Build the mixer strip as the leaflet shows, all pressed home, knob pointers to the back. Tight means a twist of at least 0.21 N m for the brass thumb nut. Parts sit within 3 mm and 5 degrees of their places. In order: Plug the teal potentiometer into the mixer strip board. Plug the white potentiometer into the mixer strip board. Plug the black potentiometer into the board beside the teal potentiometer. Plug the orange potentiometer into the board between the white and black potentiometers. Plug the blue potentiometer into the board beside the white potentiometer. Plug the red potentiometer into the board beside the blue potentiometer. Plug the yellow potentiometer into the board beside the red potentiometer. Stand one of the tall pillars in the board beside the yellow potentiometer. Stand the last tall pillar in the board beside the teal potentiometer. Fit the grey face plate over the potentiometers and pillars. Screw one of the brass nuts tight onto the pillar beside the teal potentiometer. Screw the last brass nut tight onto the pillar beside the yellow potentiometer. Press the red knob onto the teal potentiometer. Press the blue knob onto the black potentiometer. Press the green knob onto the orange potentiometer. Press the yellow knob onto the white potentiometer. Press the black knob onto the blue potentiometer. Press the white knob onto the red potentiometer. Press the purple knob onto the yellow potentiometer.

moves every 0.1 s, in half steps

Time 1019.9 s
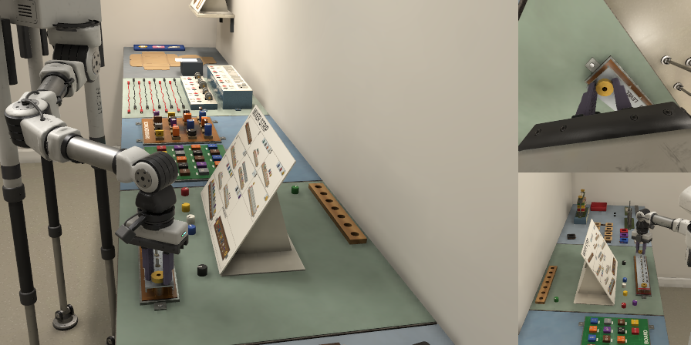C523 R459656481500600500402500520029e383594531

hold
hold
hold
R500500502500506500490
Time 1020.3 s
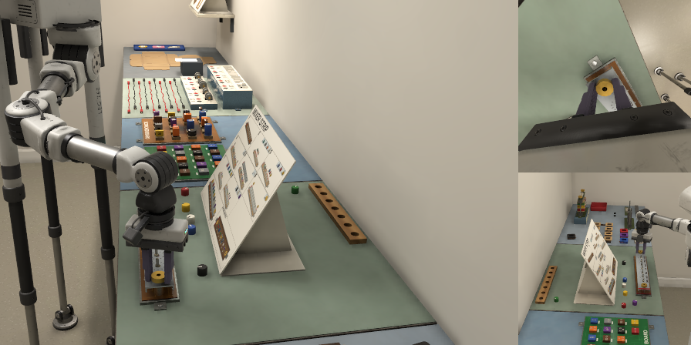C523 R459656481500600500401500513028e383593531

R500500502500512500500
R500500500500514500500
R500500500500514500500
hold
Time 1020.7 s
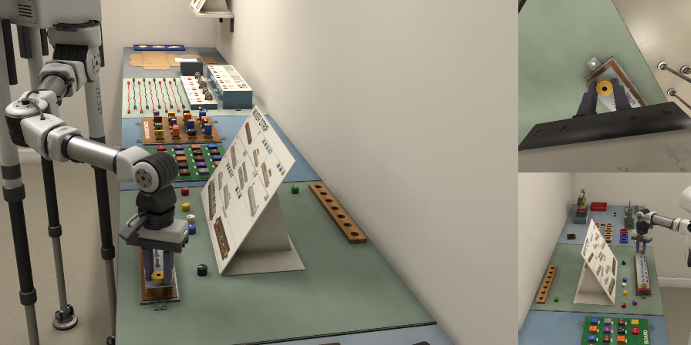C523 R459656481500600500402500522027e383594531

hold
R500500500500502500500
hold
hold
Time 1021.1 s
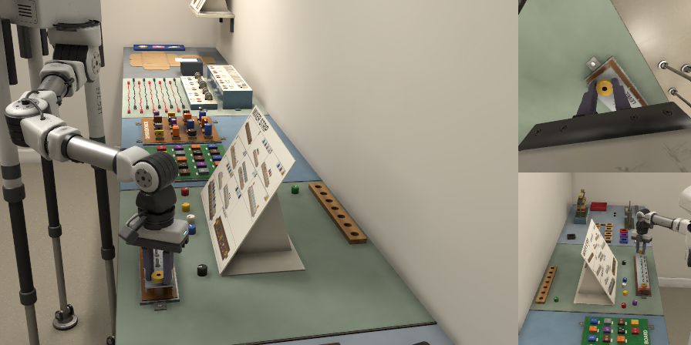C523 R459656481500600500403500523027e383594531

R500500500500510500500
R500500500500522500500
R500500500500528500500
R500500500500526500500
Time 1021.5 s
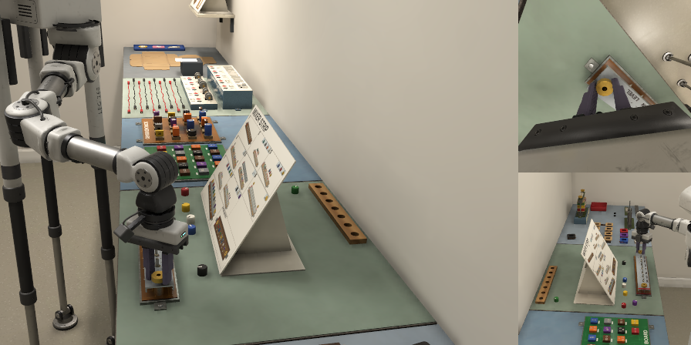C523 R459656481500600500407500538027e383594531

R500500500500516500500
R500500500500506500500
hold
hold
R500500500500512500500
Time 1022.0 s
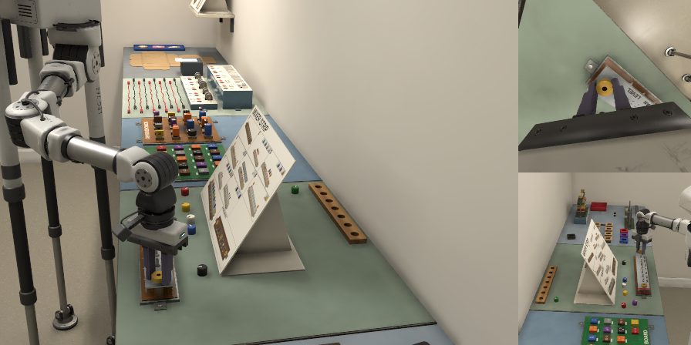C523 R459656481500600500409500542027e383594531

R500500500500524500500
R500500500500528500500
R500500500500526500500
R500500500500516500500
